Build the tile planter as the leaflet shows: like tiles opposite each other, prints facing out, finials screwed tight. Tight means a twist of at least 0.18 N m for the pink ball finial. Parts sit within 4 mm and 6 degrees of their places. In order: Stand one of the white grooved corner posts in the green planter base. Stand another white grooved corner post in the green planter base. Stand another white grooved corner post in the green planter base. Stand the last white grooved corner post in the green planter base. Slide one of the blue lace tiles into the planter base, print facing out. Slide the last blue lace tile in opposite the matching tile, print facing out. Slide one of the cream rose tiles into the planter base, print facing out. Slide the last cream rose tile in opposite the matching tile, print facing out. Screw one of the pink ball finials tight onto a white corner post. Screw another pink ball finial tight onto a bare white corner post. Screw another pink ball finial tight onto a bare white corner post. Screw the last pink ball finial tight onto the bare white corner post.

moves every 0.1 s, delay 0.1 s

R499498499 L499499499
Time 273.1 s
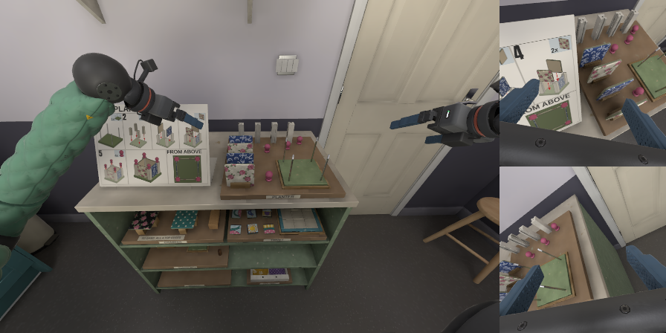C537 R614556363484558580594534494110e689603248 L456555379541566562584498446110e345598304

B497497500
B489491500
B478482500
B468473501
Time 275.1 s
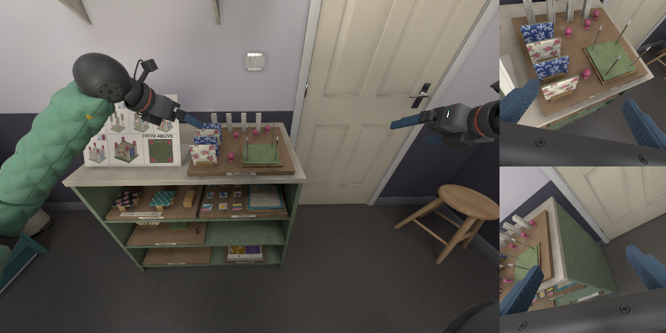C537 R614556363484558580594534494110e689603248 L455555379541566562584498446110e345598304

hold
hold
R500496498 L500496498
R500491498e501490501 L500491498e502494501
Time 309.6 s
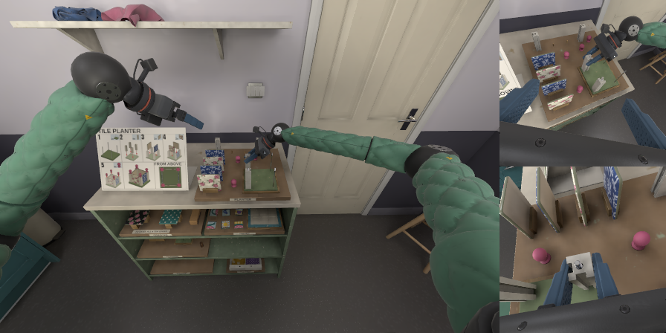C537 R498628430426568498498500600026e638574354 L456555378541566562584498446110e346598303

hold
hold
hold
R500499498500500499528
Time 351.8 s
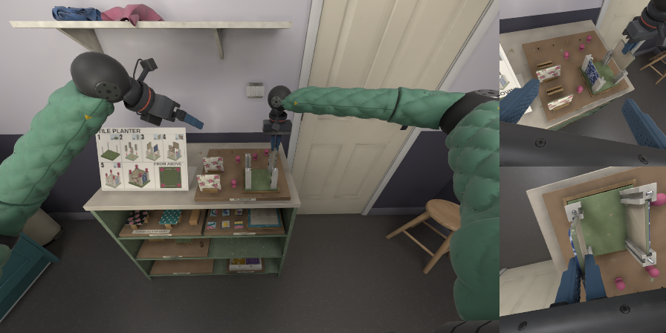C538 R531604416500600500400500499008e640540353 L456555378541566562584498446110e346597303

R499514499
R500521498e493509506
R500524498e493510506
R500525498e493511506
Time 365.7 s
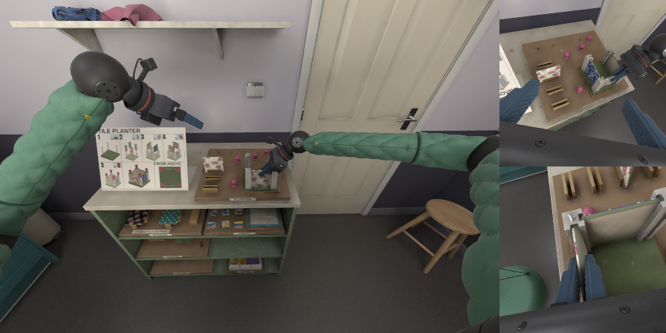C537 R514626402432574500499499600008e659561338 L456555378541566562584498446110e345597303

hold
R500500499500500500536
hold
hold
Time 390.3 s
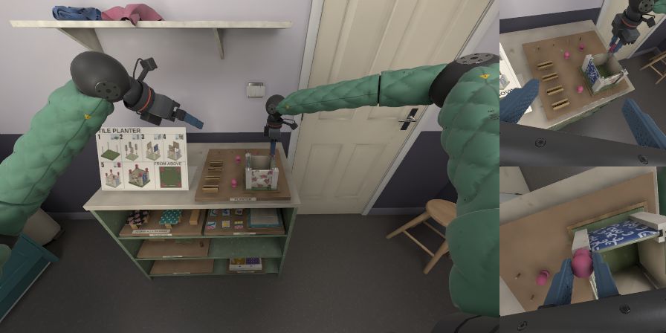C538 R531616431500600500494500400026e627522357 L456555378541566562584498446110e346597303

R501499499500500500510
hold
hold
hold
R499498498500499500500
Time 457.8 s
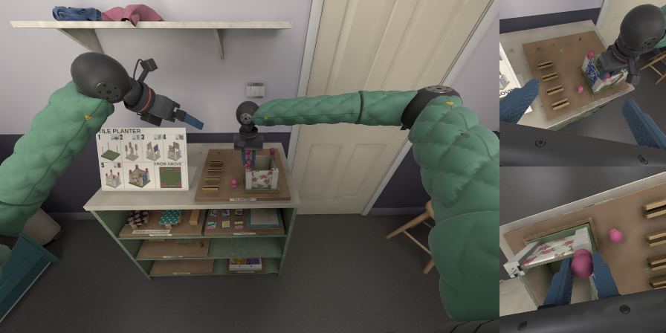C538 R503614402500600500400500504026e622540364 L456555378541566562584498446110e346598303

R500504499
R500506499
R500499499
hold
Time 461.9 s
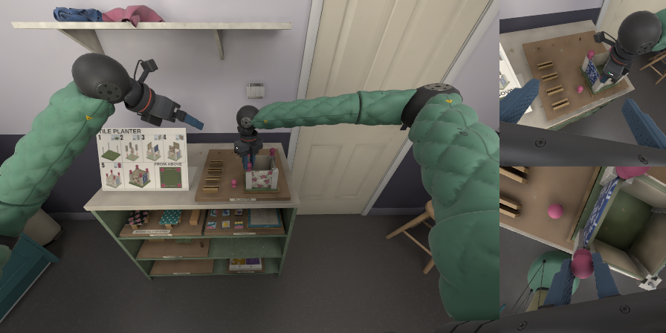C537 R502616402500600499589501546026e621538364 L456555378541566562584498446110e346598303

R501502501500554499500
R501502501500554499500e493498503
R501502501501553500500
R501502501501552500500
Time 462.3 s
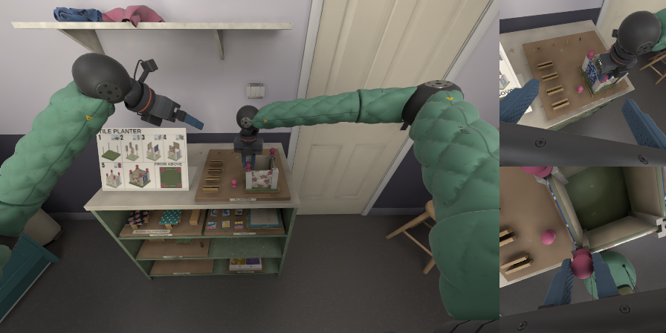C537 R502616402500600499594500467026e621536364 L456555378541566562584498446110e346598303

R501502501500553500500
R501502501500553500500e492497503
R501502501500550499500
R501502500501531499500
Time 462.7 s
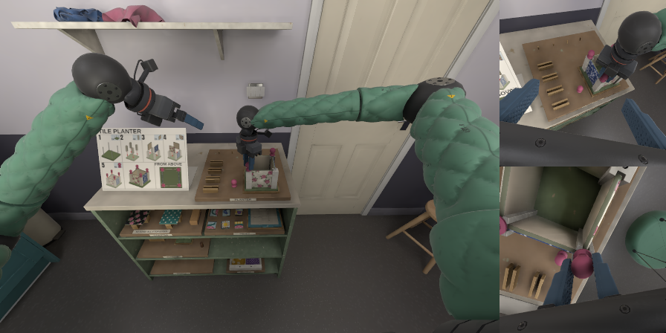C537 R502616402500600499536500407026e620534364 L456555378541566562584498446110e346598303

R501502500501512500500
R501502500500502500500
hold
R501499499
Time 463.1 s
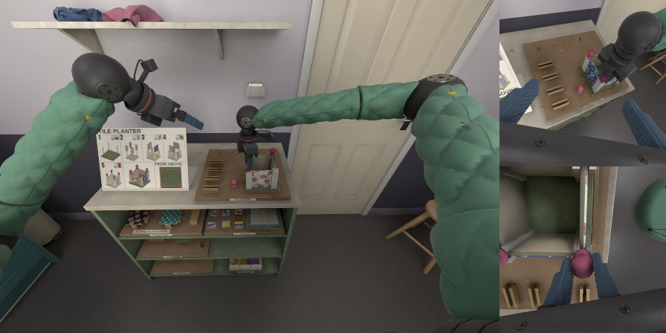C537 R502616402500600500526500403026e620534364 L456555378541566562584498446110e346598303

hold
hold
hold
R501498498
hold
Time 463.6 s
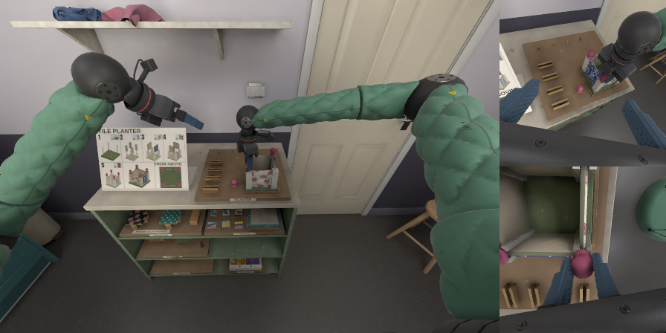C537 R502616401500600500526500403026e620533364 L456555378541566562584498446110e346598303

hold
hold
R501498499500500500510
R501498499500500500509
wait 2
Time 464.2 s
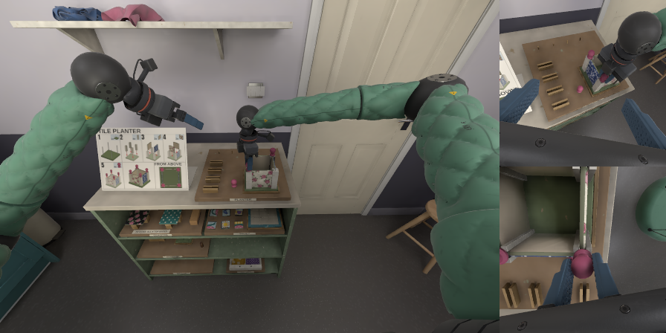C538 R502616401500600500526500403035e621533363 L456555378541566562584498446110e346597303

R500499499
R500500499500495500500
R501502499500488500500
R501501500500474500500
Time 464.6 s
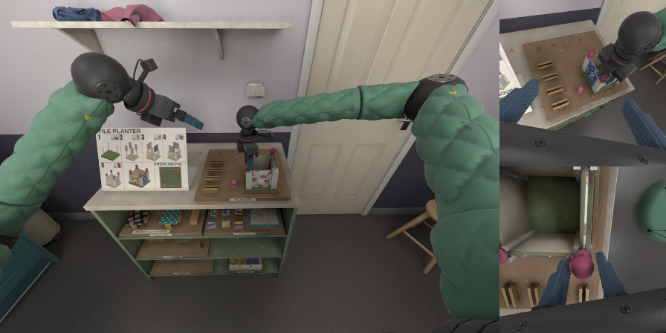C537 R502617401500600500531500405035e621534364 L456555378541566562584498446110e346598303

R501500499500458500500
R500499499500449500500e496506503
R500499499500446500500
R500498499501447500500
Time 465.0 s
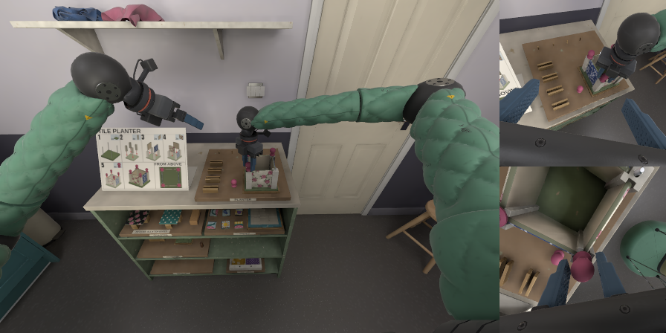C538 R503617401500600499583499444035e621536364 L456555378541566562584498446110e346597303

R500498498500447501500e496507503
R500498498500445500500
R501499499500447500500
R501500499500446500500e496508503
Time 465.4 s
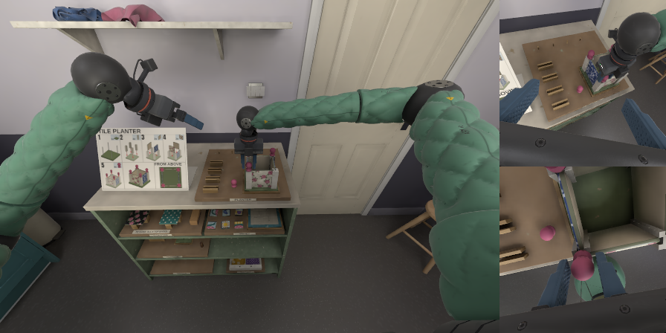C537 R502617401500600500598500522035e621538364 L456555378541566562584498446110e346598303

R500499500500447500500
R500498499500447500500
R500498499500446501500e498507502
R500498499500446501500
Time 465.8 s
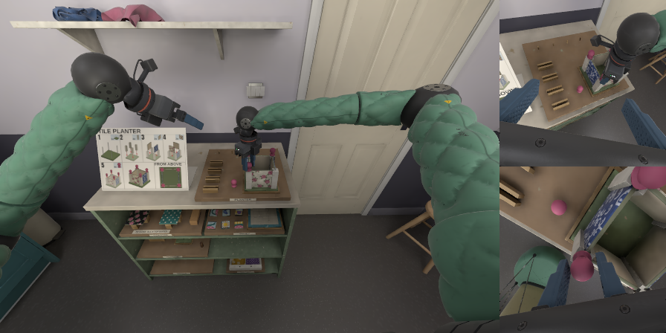C538 R503617401500600500550500586035e622540364 L456555378541566562584498446110e346598303

R501499499500447500500e495505503
R501499498500446500500
R500498499500446500500
R500499499500447500500e495506503
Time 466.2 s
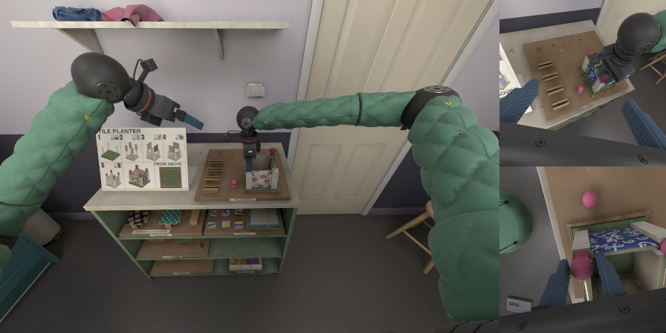C537 R503617401500600500461500592035e622541364 L456555378541566562584498446110e346598303

R500499499500447500500
R500499498500447500500
R500499498500445500500e495505503
R500498499500446500500
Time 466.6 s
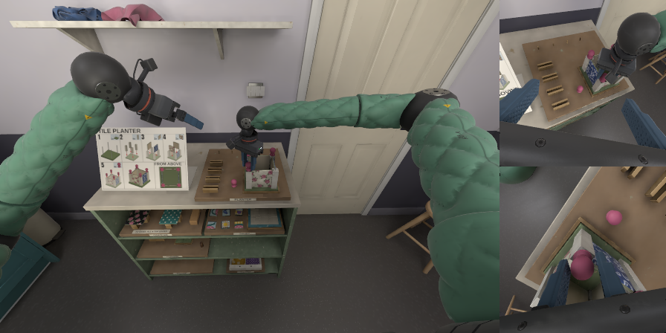C538 R503617401500600500406500535035e622542364 L456555378541566562584498446110e346597303

R500498499500446500500
R501499499500446500500e495507503
R500498499500446500500
R500498499500460500500
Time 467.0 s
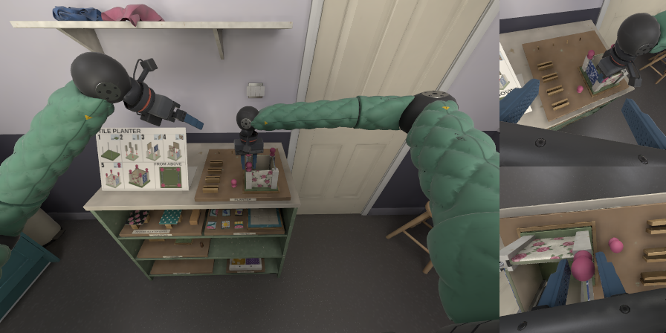C538 R503617401500600500407500464035e622543364 L456555378541566562584498446110e346598303

R500499499500482500500
hold
hold
R501499499500500500465
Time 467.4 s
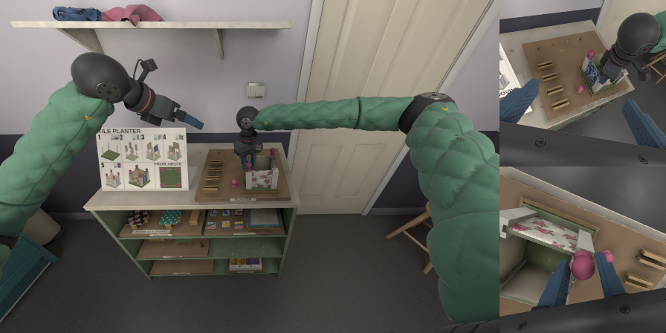C538 R502617401500600500419500441035e622544364 L456555378541566562584498446110e346598303

hold
hold
hold
R500499499500506500500e496498502
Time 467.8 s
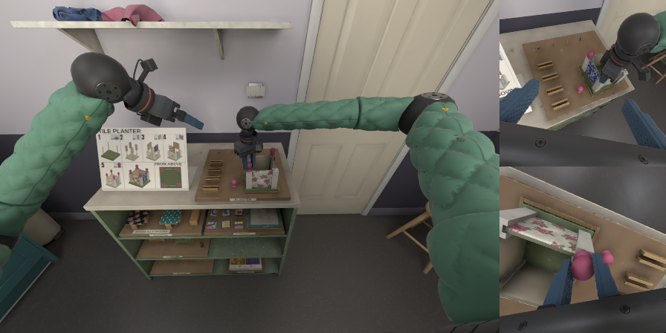C537 R503617401500600500419500441026e622544364 L456555378541566562584498446110e346598303

R500499499500524500500
R500499499500542500500
R501498499500551500500
R501498499500552500500e496499502
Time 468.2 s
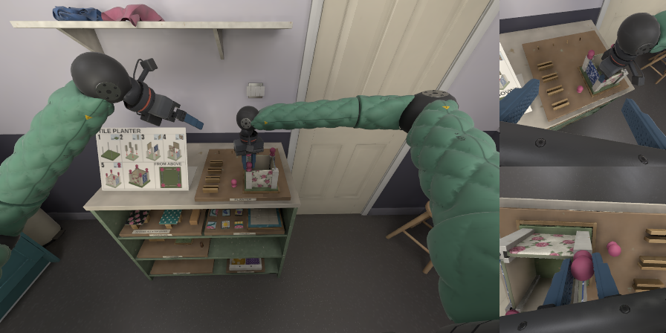C537 R503617401500600500400500492026e622543364 L456555378541566562584498446110e346597303

R501498499500551500500
R500498499500551500500
R500498499500550500500e493499503
R501498499500551500500
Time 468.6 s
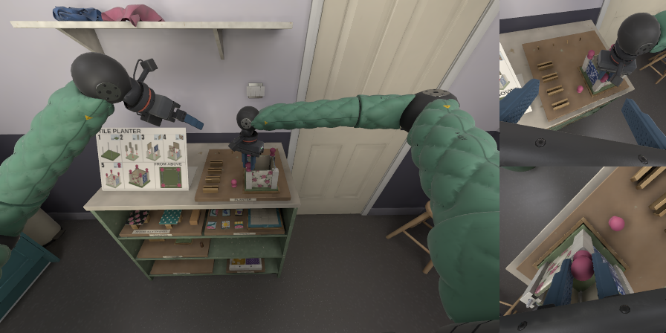C537 R502617401500600500423500563026e622541364 L456555378541566562584498446110e346598303

R501498499500552500500
R501498499500551499500
R501498499500551499500e494499503
R500498499500550500500
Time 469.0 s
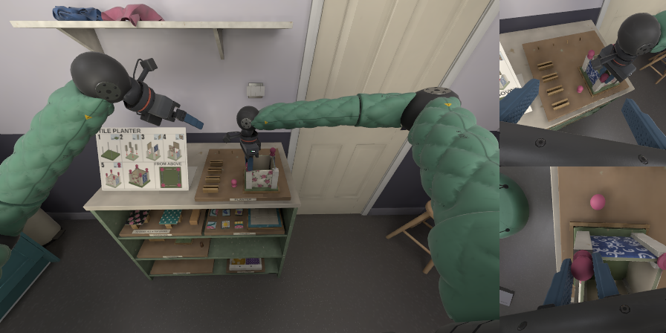C538 R503617401500600500490500599026e622540364 L456555378541566562584498446110e346597303

R500498499500551500500
R501498499500551500500e493499503
R501498499500551500500
R501498499500552500500
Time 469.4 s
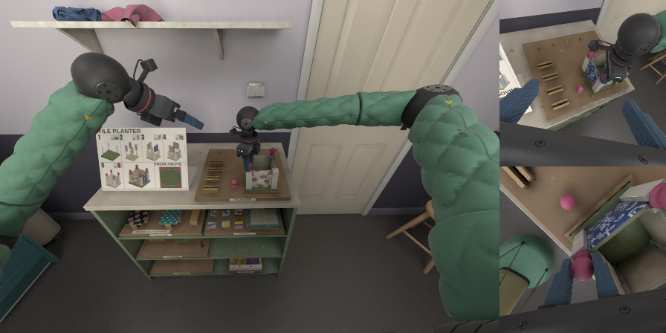C538 R503617401500600500563500578026e622539364 L456555378541566562584498446110e346598303

R501498499500551500500e493500503
R501498499500550500500
R500498499500551500500
R501498499500552500500e493498503
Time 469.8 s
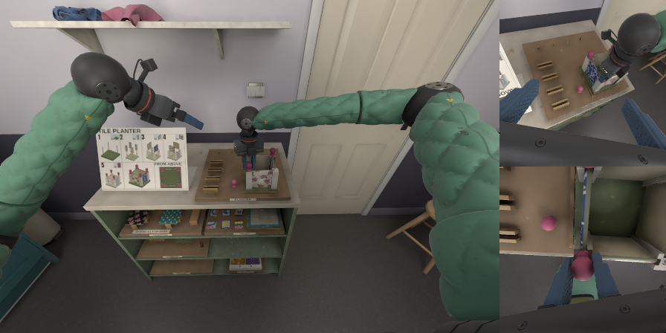C538 R503617401500600500599500511026e622538364 L456555378541566562584498446110e346598303

R501498499500552500500
R501498499500551500500
R501498499500550500500e493499503
R501498499500551500500
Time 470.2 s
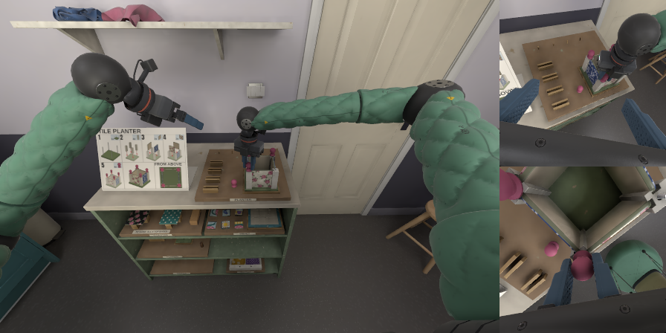C538 R503618401500600500579500438026e621536364 L456555378541566562584498446110e346598303

R501498499500552500500
R501498499500547500500e492498503
R501498499500527500500
R501498499500508500500
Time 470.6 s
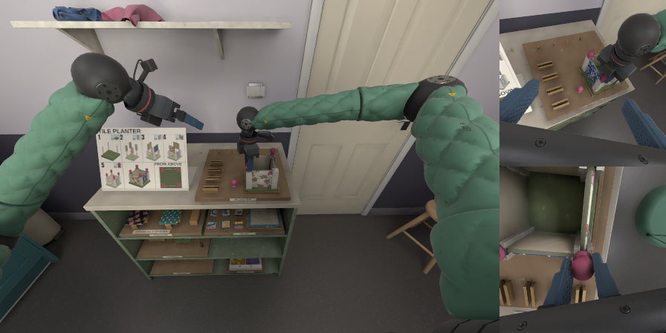C538 R503617401500600500527500404026e621534364 L456555378541566562584498446110e346598303

hold
hold
R501498499500500500510
R501498499500500500509
hold
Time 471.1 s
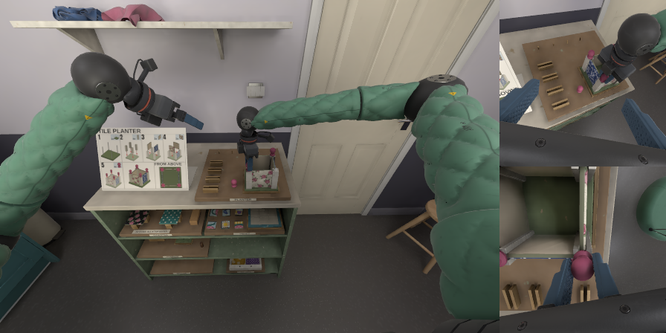C538 R503617401500600500525500403027e621534363 L456555378541566562584498446110e346598303

hold
R500498499500497500500
R500499499500491500500
R500499499500482500500
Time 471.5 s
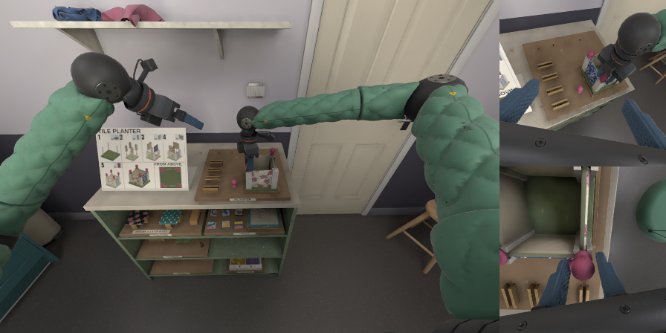C537 R503617401500600500531500405035e621534364 L456555378541566562584498446110e346598303

R500499499500465500500
R500499498500452500500e494508504
R500499498500447500500
R500498499500447500500
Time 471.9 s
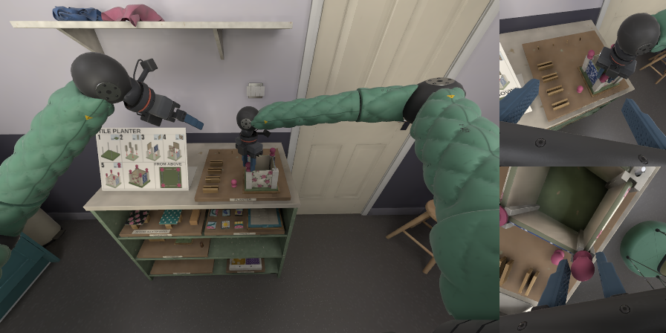C538 R502617401500600500583500444035e621536364 L456555378541566562584498446110e346598303

R500498499500447500500e496506503
R500498499500446500500
R500498499500446500500
R501499499500446500500e498506502
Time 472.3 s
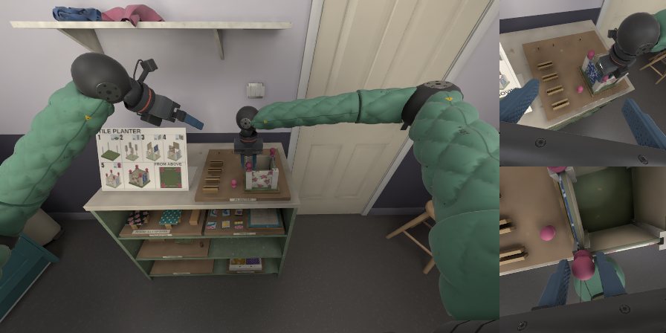C537 R502617401501600500595500531035e621538364 L456555378541566562584498446110e346598303

R501499499500446501500
R500498499500446501500
R500499499500447500500e496506503
R500499499501446500500
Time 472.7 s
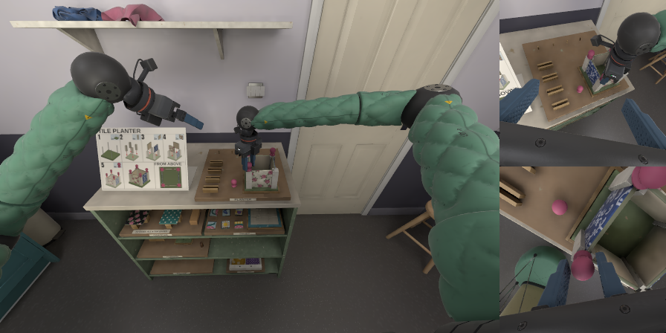C538 R502617401500600500551500586035e621539364 L456555378541566562584498446110e346597303

R500498499500445500500
R501499499500446500500e495506503
R500499499500447500500
R500498498500446500500
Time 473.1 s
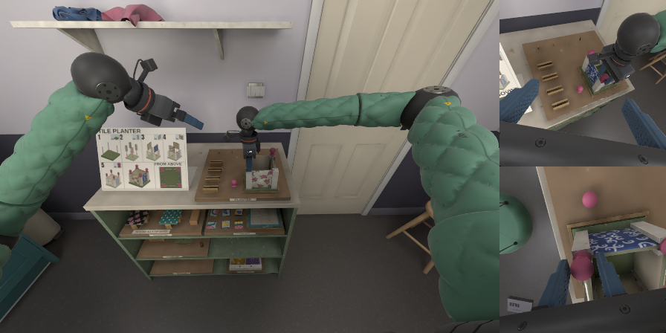C538 R502617401500600500461500592035e622541364 L456555378541566562584498446110e346598303

R500498498500446500500e495506503
R501499499500447500500
R501499499500445500500
R501499499500446500500e495506503
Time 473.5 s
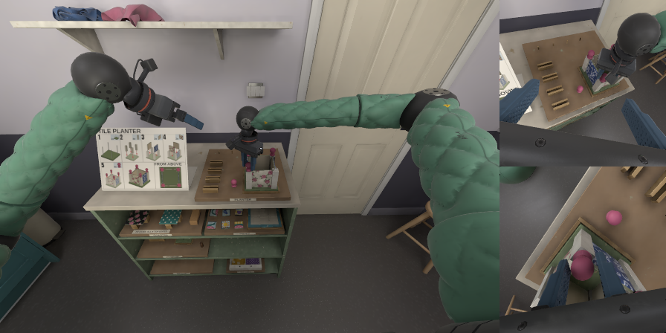C537 R503617401500600500410500543035e622543364 L456555378541566562584498446110e346598303

R500498499500447500500
R500498499500446500500e494503503
R500499499500446500500
R500498499500451500500
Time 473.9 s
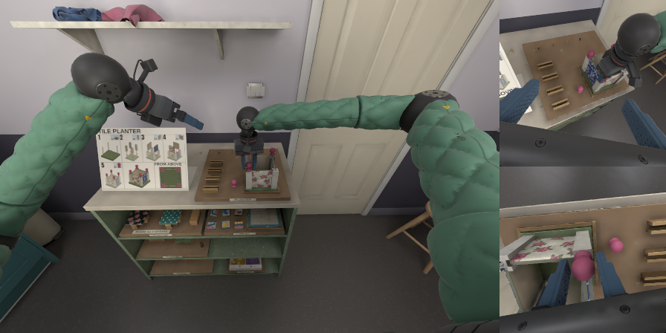C537 R503617401500600500407500463035e622543364 L456555378541566562584498446110e346598303

R500498499500472500500
R500499499500491500500
hold
hold
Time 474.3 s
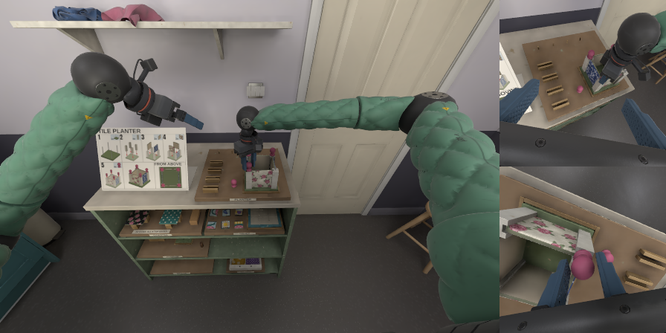C538 R502617401500600500419500441035e622544364 L456555378541566562584498446110e346598303

R500499499500500500465
hold
hold
hold
hold
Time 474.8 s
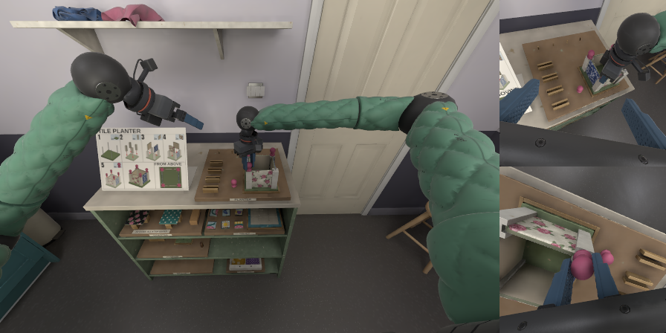C538 R502617401500600500419500441026e622544364 L456555378541566562584498446110e346598303

hold
R501498499500505500500
R501498499500524500500e496499502
R501498498500543500500
R500498498500550500500
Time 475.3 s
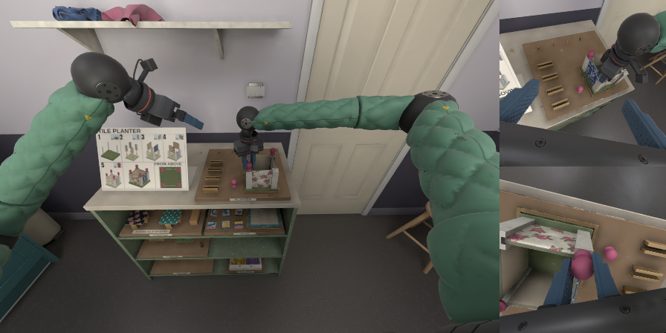C538 R503617401500600500404500471026e622543364 L456555378541566562584498446110e346598303

R500498498500552500500e494501503
R500498499500552500500
R500498499500551500500
R500498499500551500500e493499503
